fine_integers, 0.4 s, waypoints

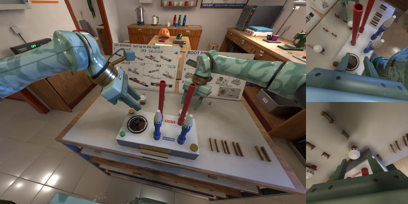R 548 -104 122, -21 12 -97, -51 -86 0, 60. L 405 116 239, 17 -51 -84, -95 -31 0, 42. Base. Camera 156 15 493, 71 12 -70, 17 -98 0
54826,-10412,12171,-29499,8059,3581,6009,40461,11645,23907,22151,-16054,6524,4205,0,0,0

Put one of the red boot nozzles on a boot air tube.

54121,-8557,11063,-29391,8030,3831,6009,44865,17821,20139,25777,-11503,7293,4205,4,4,-3
